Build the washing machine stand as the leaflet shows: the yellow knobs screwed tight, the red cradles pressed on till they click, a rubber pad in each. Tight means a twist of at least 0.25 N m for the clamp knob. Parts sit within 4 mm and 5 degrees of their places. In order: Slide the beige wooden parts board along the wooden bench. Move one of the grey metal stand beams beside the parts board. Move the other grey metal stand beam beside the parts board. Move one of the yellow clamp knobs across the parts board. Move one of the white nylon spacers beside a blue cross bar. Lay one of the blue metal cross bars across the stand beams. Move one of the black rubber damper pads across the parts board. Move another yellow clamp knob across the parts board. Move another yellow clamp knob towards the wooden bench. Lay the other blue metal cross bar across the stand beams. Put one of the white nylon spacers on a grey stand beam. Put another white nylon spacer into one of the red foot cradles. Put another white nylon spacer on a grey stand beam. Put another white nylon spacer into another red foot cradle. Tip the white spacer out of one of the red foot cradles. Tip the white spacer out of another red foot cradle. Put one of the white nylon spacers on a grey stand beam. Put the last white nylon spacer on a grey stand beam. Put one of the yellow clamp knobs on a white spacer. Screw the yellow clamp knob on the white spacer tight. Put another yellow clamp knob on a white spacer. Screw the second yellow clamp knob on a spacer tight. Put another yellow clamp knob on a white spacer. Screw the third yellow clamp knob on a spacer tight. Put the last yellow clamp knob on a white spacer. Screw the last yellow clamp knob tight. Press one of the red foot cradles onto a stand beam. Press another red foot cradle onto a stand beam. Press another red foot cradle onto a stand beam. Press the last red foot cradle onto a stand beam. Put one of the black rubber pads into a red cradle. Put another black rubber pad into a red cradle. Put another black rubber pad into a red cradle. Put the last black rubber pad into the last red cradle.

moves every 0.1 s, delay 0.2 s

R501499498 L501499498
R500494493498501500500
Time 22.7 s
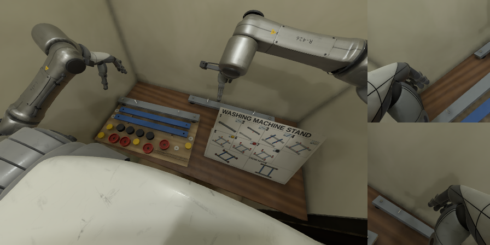C558 R542602357500600500538500592104t509490633i525612635m507613635r489613631e613544299 L423601372500600500462500408104t509510633i525388635m506387635r489387631e366593287

R500487485495503500500
R495481475491506501500
R489478467486508502500
R481479459482508506500e487482507
R474484453480507510500e489479505 L500499499
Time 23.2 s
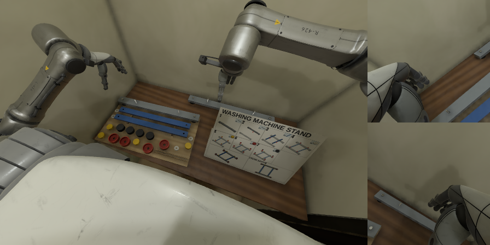C558 R541596349499600491543509590104t509490633i525612635m507613635r489613631e613542299 L423601372500600500462500408104t509510633i525388635m506387635r489387631e366593287

R470488450479506513500e494488503
R468491450479504516500e496508503
R466492451479502519500e500523502
R466492451479501522500
R467488453479500524500
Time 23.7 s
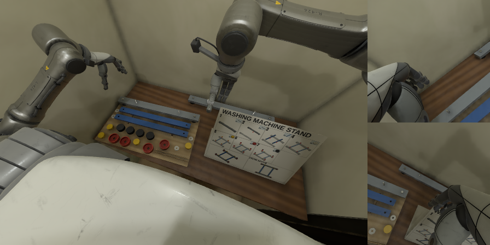C558 R526589325477588460546547576104t509490633i525612635m507613635r489613631e609536301 L423602372500600500462500408104t509510633i525388635m506387635r489387631e367592287

R468485454479499526500
R471482457480498527500
R474479461481498528500
R479476466483498529500
R484473470484499530500
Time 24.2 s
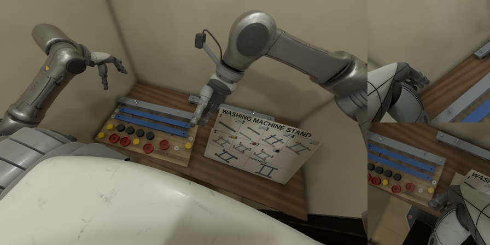C558 R508581301446553434516583553104t509490633i525612635m507613635r489613631e611555300 L423602372500600500462500408104t509510633i525388635m506387635r489387631e366593287

R491471473484499531500
R497469476485500531500
R504469480486501531500
R510469483487501531500
R517472486487502532500
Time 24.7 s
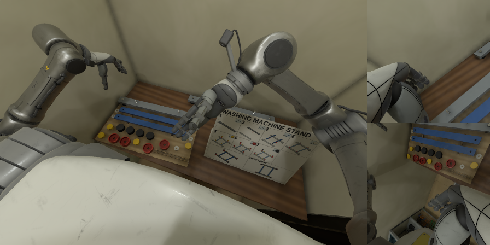C558 R501565287433502426469590530104t509490633i525612635m507613635r489613631e613581291 L423602372500600500462500408104t509510633i525388635m506387635r489387631e366593287

R524474488488502532500
R531478489489504532500
R537483490491505532500
R543490490492507532500
R547497490492509531500
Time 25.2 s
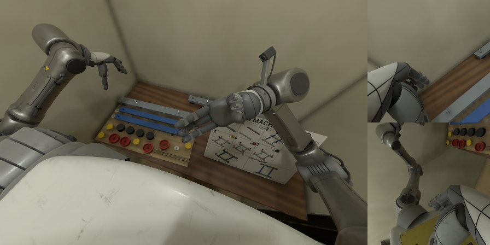C558 R513550282442453433427566517104t509490633i525612635m507613635r489613631e611610269 L423602372500600500462500408104t509510633i525388635m506387635r489387631e366593287

R550504488492512530500
R550510485493513528500
R549517482493515526500
R546523481493517523500e460522413
R543528478492518521500e458512412
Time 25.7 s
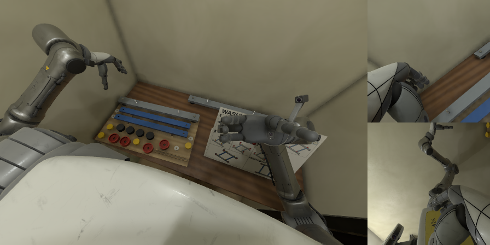C558 R538549277463422450408525529104t509490633i525612635m507613635r489613631e599635231 L423602373500600500462500408104t509510633i525388635m506387635r489387631e366593287

R539531475491518519500
R536534471490518517500
R532537468489518515500
R528540465487518513500
R525542462486517513500
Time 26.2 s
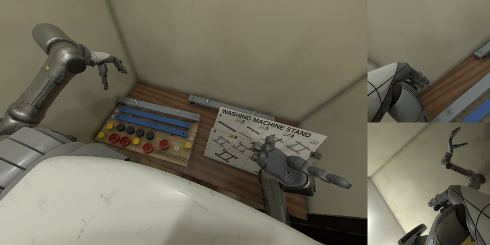C558 R559564266478406474417504556104t509490633i525612635m507613635r489613631e577639187 L423601373500600500462500408104t509510633i525388635m506387635r489387631e366593288

R522544457485516513500e449460433
R518546454484514513500e452455440
R513546451485512513500e455453449
R509545450486510514500e459454459
R506546450487508515500e465459469
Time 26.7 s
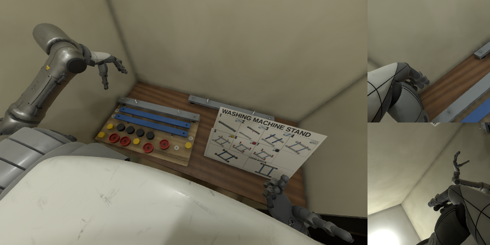C558 R570586247497400505435506576104t509490633i525612635m507613635r489613631e552622150 L423601373500600500462500408104t509510633i525388635m506387635r489387631e367593288

R503547452490506516500e471466478
R501549456493504518500e480479489
R500552462497501519500e488492497
R498553468498500519500e494501502
R495549473498499518500
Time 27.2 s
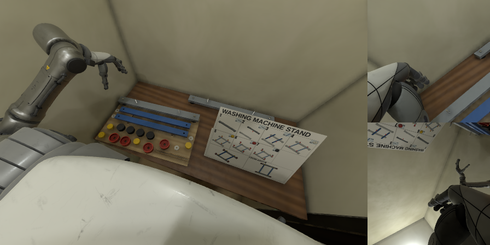C558 R573610224526406523442505582104t509490633i525612635m507613635r489613631e536603136 L423601373500600500462500408104t509510633i525388635m506387635r489387631e367593288

R494540479498498516500
R494530484499498512500
R496519490499499507500
hold
hold
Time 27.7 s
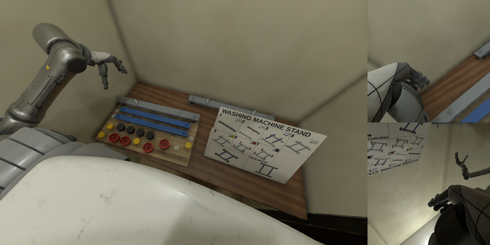C558 R571631213549417527441492580104t509490633i525612635m507613635r489613631e533604137 L423601373500600500462500408104t509510633i525388635m506387635r489387631e367593288

R501500500
hold
R501500499
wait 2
L501501499
L502509499500498500500
L504519498500496500500
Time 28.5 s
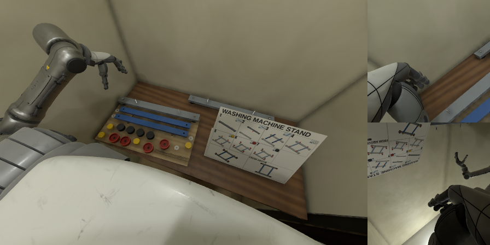C558 R571632213550418528441491580104t509490633i525612635m507613635r489613631e533604137 L423601373500600500462500408104t509510633i525388635m506387635r489387631e367593288

L505532496500495500500
L506542494500494500500
L508550492500493500500
L510554490501492501500
L511555488501490501500
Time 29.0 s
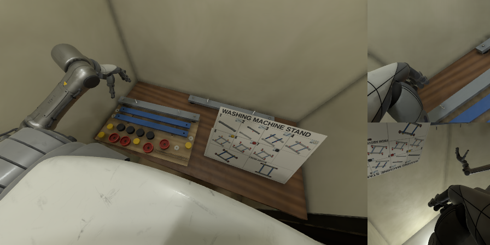C558 R571632213550418528441491580104t509490633i525612635m507613635r489613631e533604137 L425616372501600499470500405104t509510633i525388635m506387635r489387631e369600283

L513553486500489500500
L514545482500487500500
L516535480500486500500
L514520480500489501500
L511509484500492501500
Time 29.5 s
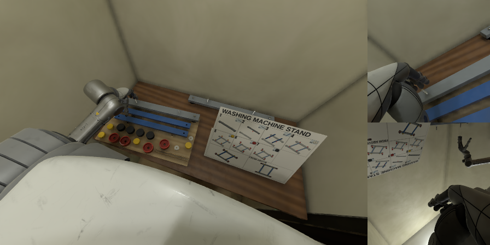C558 R571632213550418528441491580104t509490633i525612635m507613635r489613631e533604137 L430642364500600500489500401104t509510633i525388635m506387635r489387631e380617270

L507502491
L503500497500498500500
hold
hold
hold
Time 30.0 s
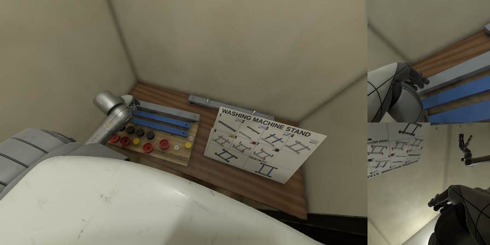C558 R571632213550418528441491580104t509490633i525612635m507613635r489613631e533604137 L434646359500600500500500400104t509510633i525388635m506387635r489387631e387624264

hold
hold
L502499500
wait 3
B497500500
B490501499
R501500499 B479503497
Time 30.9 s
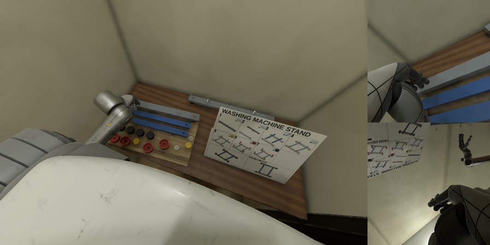C558 R571632213549418528441491580104t509490633i525612635m507613635r489613631e533604137 L434646359500600500500500400104t509510633i525388635m506387635r489387631e388624265

B467504495
B456505494
B447506493
B440508492
B435508491
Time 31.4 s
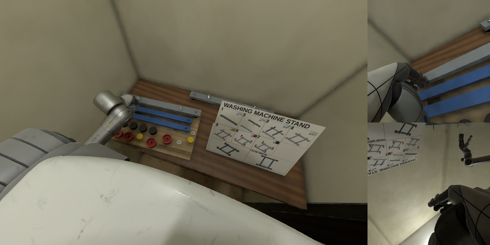C558 R571632212550418528441491580104t509490633i525612635m507613635r489613631e532604136 L434646358500600500500500400104t509510633i525388635m506387635r489387631e387624263

B432509491
B431509491
B431509491
B434508491
B439507491
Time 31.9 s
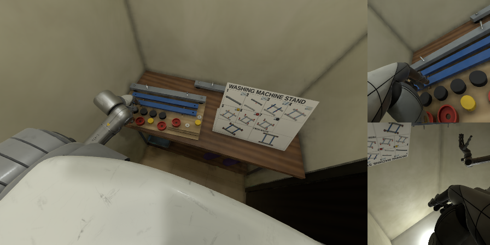C558 R571632213550418528441491580104t509490633i525612635m507613635r489613631e533604137 L434646359500600500500500400104t509510633i525388635m506387635r489387631e387624265

B447506492
B456505494
B466504496
B477503497
B489502498
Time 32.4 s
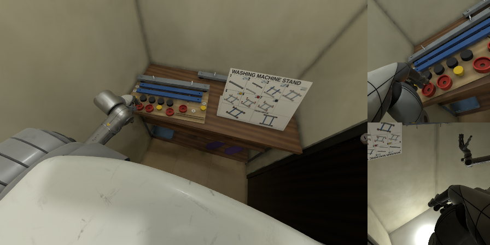C558 R571632213549418527441491580104t509490633i525612635m507613635r489613631e534604139 L434646360500600501500501400104t509510633i525388635m506387635r489387631e388624266

hold
hold
hold
hold
hold
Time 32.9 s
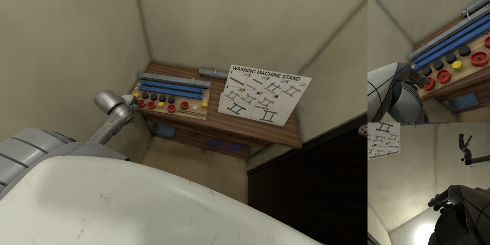C558 R571632213550418528441491580104t509490633i525612635m507613635r489613631e533604137 L434646359500600500500500400104t509510633i525388635m506387635r489387631e388624265

hold
hold
hold
L505508505502501500500t500497501i500503501m500503500r500503500
L510517509506501500500t501494501i500506501m500506500r500506500
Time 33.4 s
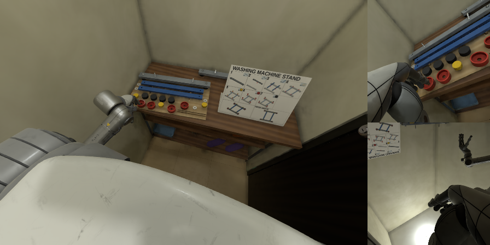C558 R571632213549418528441491580104t509490633i525612635m507613635r489613631e533604138 L434646359500600500500500400104t509510633i525388635m506387635r489387631e388624265

L516528513509502500500t501491500i500509500m500509500r500509500
L521536514512502500500t501496500i500505500m500505500r500505500
L523541513513503500500t500498499i500502499m500505500r500505500
L522539510512503499500t500497500i500501500m500501500r500503500
L518531506510502499500t500486501i500507501m500504500
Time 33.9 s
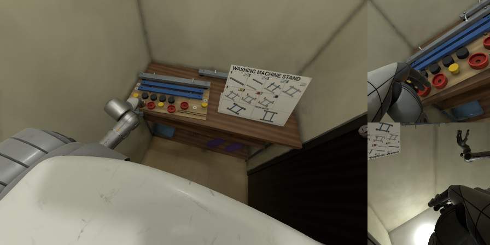C558 R571632213550418528441491580104t509490633i525612635m507613635r489613631e533604137 L440657364500599511497511401089t510502634i525397636m506396635r489395631e395630261

L513522503507501500500t500498500i500502500m500502500
L507512500504501500500t500492500i500505500m500504500
Lt499505499i500498499m500499500
Lm500499500
hold
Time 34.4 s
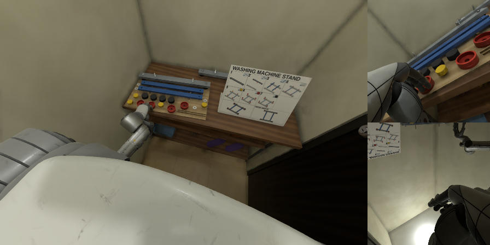C558 R571632213550418528441491580104t509490633i525612635m507613635r489613631e533604137 L447670368501597525494525403078t511495634i525401636m506400635r489398631e406636253

hold
Lt500501500
L500505501
L499515501
L499521501
L500519501501499500500
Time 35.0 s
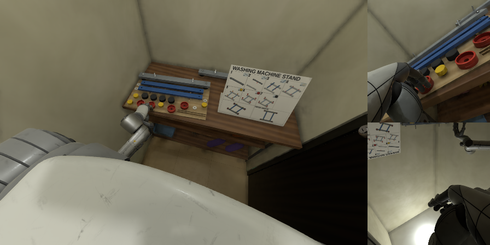C558 R571632213550418528441491580104t509490633i525612635m507613635r489613631e533604137 L447671368502597526494526404084t511499634i525399635m506399635r489398631e406636253

L501514500
L501511500
L500508500e499500501
Le497499502
hold
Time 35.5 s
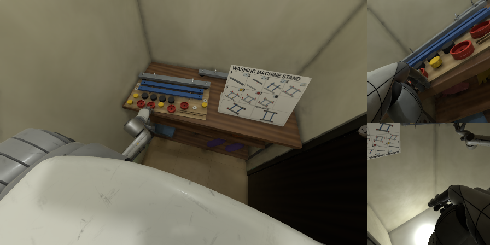C558 R571632213550418528441491580104t509490633i525612635m507613635r489613631e533604137 L447680368501596526495526404084t511499634i525399635m506399635r489398631e410637251

hold
L502502505498501500500
L503502510
L503503513498500501500
L503503513m501500501
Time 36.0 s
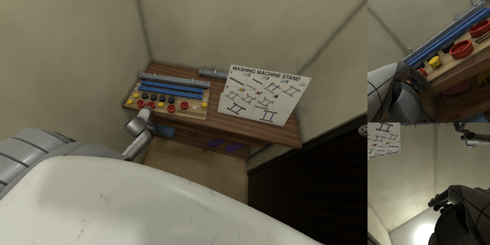C558 R571632213550418527441491580104t509490633i525612635m507613635r489613631e533604138 L447680370502596527494527404084t511499634i525399635m506399635r489398631e409637252

L503504513498500500500i500496500
L503505515i501492500m501495501
L504505517i501488499m501492501
L504506519i501483499m501488501
L505507521i501479498m502484500r500495500
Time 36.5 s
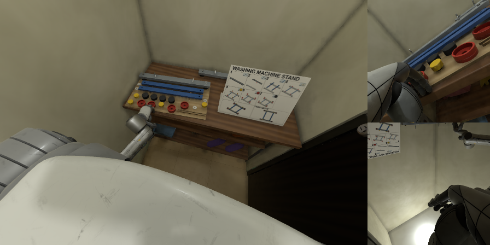C558 R571633214550418527441491580104t509490633i525612635m507613635r489613631e533604140 L448679375501596527494527404073t510499634i524412636m506409635r489402631e410638258

L505507521i502476497m502482500r500495500
L505507519i502475497m502481500r500495500
L505506517i502474496m502481499
L504505513i502475495m502482499r500500499
Li503477495r500502500
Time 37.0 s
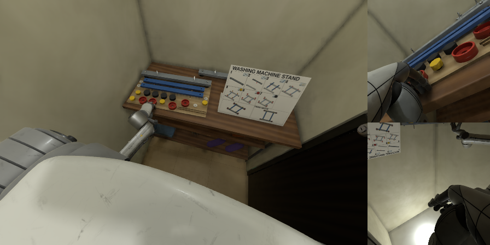C558 R571633214550418527441491580104t509490633i525612635m507613635r489613631e533604139 L449680381501596527495527404079t511499634i524405636m506402636r489397632e412639264

L502503504i503480495m502488500
L502502500m502491500
L502501498m502493500
L501501497i502486496m502496501
L501500498i502490497m501500501
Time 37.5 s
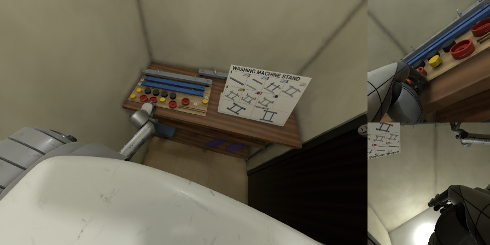C558 R571632213550418527441491580104t509490633i525612635m507613635r489613631e533604138 L449681381501596526495526404091t510499634i525394635m507391635r489398632e412639264

Li502493498m501504501
Li501496499m500507501
Li501498499m500509501
L502499501i501499500m500511501
L501494498i501501500m499512501
L500487496i500502500m499512500
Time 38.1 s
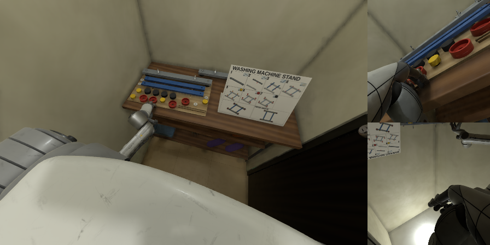C558 R571632213550418528441491580104t509490633i525612635m507613635r489613631e533604137 L449681379501597526494526403094t510499634i526390634m508389635r489398632e411638262

L500476497i499505501m499506500
L500467499i499507501m500500499
L500456500i499506501m500497500
L501450500e483491516
L501450500
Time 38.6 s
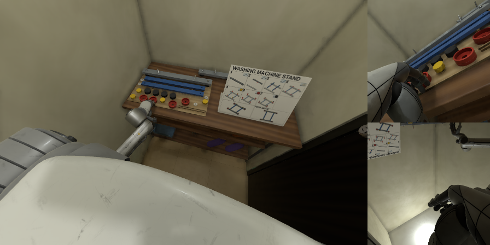C558 R571632213550418528441491580104t509490633i525612635m507613635r489613631e533604137 L449672378501597525494525403085t510499634i525395635m507401635r489398632e408637263

L501457500
L501467500
L501477500
L501488501
hold
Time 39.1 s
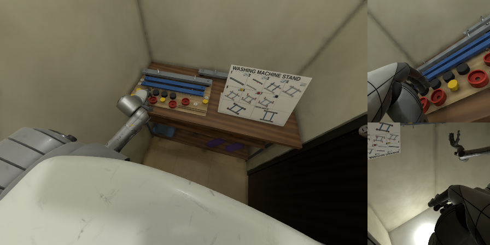C558 R571632213549418528441491580104t509490633i525612635m507613635r489613631e533604137 L449650378501597525494525403084t510499634i525399635m507399635r489398632e402633270

hold
hold
hold
B501501499
B507505490
L500499500 B519512473
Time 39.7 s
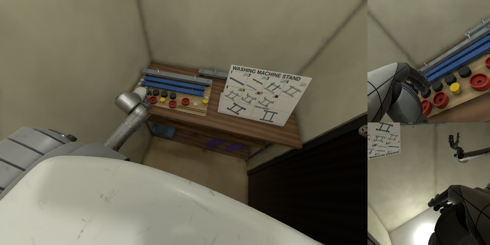C558 R571632213550418528441491580104t509490633i525612635m507613635r489613631e533604137 L449647378501597525494525403084t510499634i525399635m507399635r489398632e402633272

B532521455
B542527443
B547529437
B546528437
B540525444
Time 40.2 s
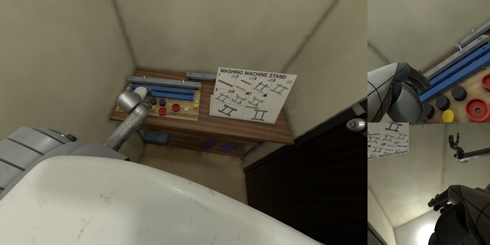C558 R571632213549418528441491580104t509490633i525612635m507613635r489613631e536604136 L449646379501597525494525403084t510499634i525399635m507399635r489398632e401633268

B529519459
B515510478
hold
hold
hold
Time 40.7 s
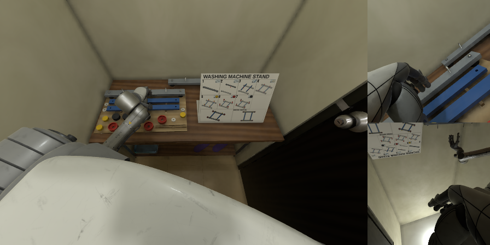C559 R572632211550418528441491580104t509490633i525612635m507613635r489613631e533604135 L449647377501597524494524403084t510499634i525399635m507399635r489398632e402633269

hold
hold
hold
hold
hold
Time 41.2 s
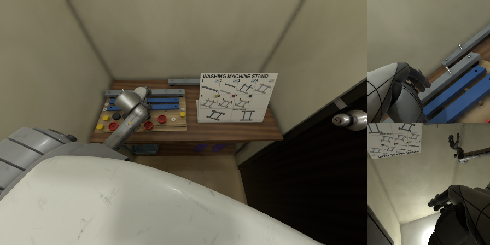C558 R571632213549418528441491580104t509490633i525612635m507613635r489613631e533604137 L449647378501597525494525403084t510499634i525399635m507399635r489398632e401633271

L507500508499500500500t500497500i500504500m500502500r500502500
L514503520498499500500t501493500i500507500m500506500r500505500
L522506535497499500500t502491500i500510500m500509500r500508500
L527507544496499500500t501495500i500506500m500510500r500510500
L531508549495499500500t501495500i500506500m500505500r500505500
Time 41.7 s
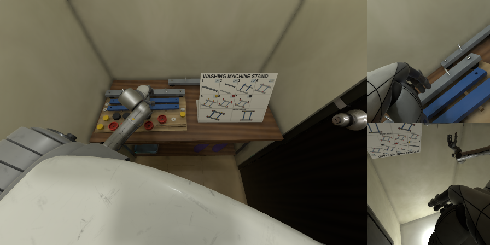C558 R571632213549418528441491580104t509490633i525612635m507613635r489613631e533604138 L453647383501597523495523403075t511495634i525404635m507403635r489402632e404634277

L534508551495498500500t500496500i500503500m500501499r500504500
L534507552495498501500t501485499i500509500m500502499
L535507552495499500500t500498500i500501500m500502500e537485553
L535508553496499500500e538481551
L534508553496498500500
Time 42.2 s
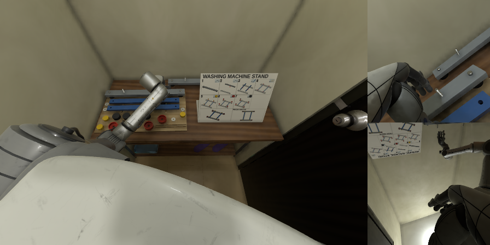C558 R571632213550418528441491580104t509490633i525612635m507613635r489613631e533604137 L468652409500599513497513401054t513482633i525415635m507410635r489410632e421632303

L534508553496498500500
L534507551496499500500
L531506548496499500500
L527505542497499500500
L521504532499499500500
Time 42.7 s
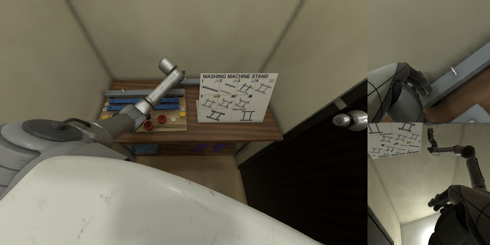C558 R571632212550418528441491580104t509490633i525612635m507613635r489613631e533604137 L486657435500600503500503400059t513487634i525412635m507412635r489410632e443619328

L514502521500499500500
L507500510
L502499502
hold
hold
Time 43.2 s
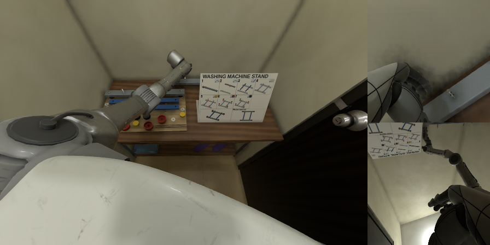C558 R571632212550418528441491580104t509490633i525612635m507613635r489613631e532604137 L493659448500600500501500400059t513487634i525412635m507412635r489410632e461604341

hold
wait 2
L499499498
hold
hold
L500498499
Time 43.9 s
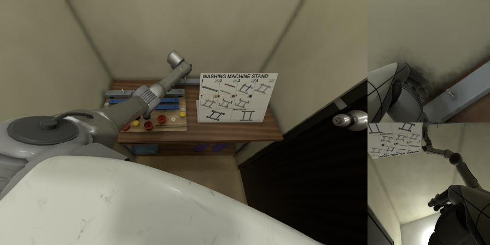C558 R571632212550418528441491580104t509490633i525612635m507613635r489613631e532604137 L493659448500600500501500400059t513487634i525412635m507412635r489410632e460605340

hold
L500502500502500500500
L500508501506500500500
L500516502510500500500
L500521503512500500500
L499523502510500500500
